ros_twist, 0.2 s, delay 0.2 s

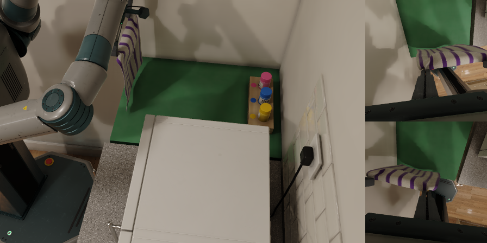R 414 218 1199, -19 12 -97, 15 -98 -15, 3. L 389 408 1198, -16 -9 -98, 14 -99 7, 3. Base. Camera 872 -596 2091, -15 56 -82, 96 28 1

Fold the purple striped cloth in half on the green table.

right_twist: {linear: {x: 0.172, y: 0.029, z: -0.164}, angular: {x: 0.03, y: -0.16, z: -0.03}}
right_gripper: {position: 0.005}
left_twist: {linear: {x: 0.171, y: 0.026, z: -0.155}, angular: {x: 0.01, y: 0.05, z: -0.01}}
left_gripper: {position: 0.004}
cmd_vel: {linear: {x: 0.000, y: 0.000}, angular: {z: 0.00}}
